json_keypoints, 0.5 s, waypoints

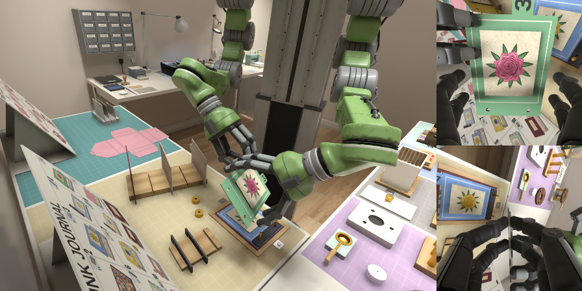R 430 38 190, 7 70 -71, -7 71 70, 0, tips 18 -6 146, 18 7 146, -18 7 146, -18 -6 146. L 499 82 167, 6 -73 -68, 7 68 -73, 121, tips 18 68 146, 18 -69 147, -18 -68 147, -18 69 147. Base. Camera 902 216 518, -76 -42 -49, -50 86 5
{"right": {"points": [421.2, -46.6, 274.4, 430.3, 30.8, 182.6, 429.0, 45.0, 196.6], "thumb": [18.4, -6.2, 145.9], "index": [18.4, 6.8, 145.8], "middle": [-18.4, 6.8, 146.0], "ring": [-18.4, -6.3, 145.6]}, "left": {"points": [492.1, 169.2, 249.0, 504.6, 130.1, 116.0, 494.3, 33.4, 218.4], "thumb": [18.4, 68.3, 146.3], "index": [18.4, -68.8, 146.7], "middle": [-18.4, -68.5, 147.0], "ring": [-18.4, 68.7, 146.6]}, "base": [0.0, 0.0, 0.000]}

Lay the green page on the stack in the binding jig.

{"right": {"points": [420.3, -46.6, 274.4, 430.2, 30.7, 182.6, 428.7, 45.3, 197.0], "thumb": [18.4, 5.8, 139.5], "index": [18.4, -11.1, 136.3], "middle": [-18.4, -11.1, 136.6], "ring": [-18.4, 9.8, 137.6]}, "left": {"points": [492.5, 164.8, 245.0, 504.6, 121.2, 116.5, 495.3, 33.1, 210.3], "thumb": [18.4, 60.4, 146.3], "index": [18.4, -63.8, 146.7], "middle": [-18.4, -64.5, 147.0], "ring": [-18.4, 63.7, 146.6]}, "base": [0.6, -0.2, 0.000]}
